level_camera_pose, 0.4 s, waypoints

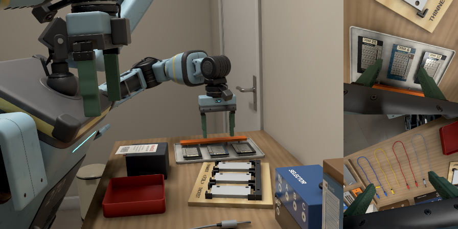R -105 84 538, 0 100 0, 9 0 100, 110. L 126 308 1140, 0 100 0, -100 0 -3, 74. Base. Camera 385, -1 20 98, 100 7 0
R474521384500600500509500600110 L532577535500600500400500497074 B500500500

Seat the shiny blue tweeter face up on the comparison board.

L530590538500600500400500497074
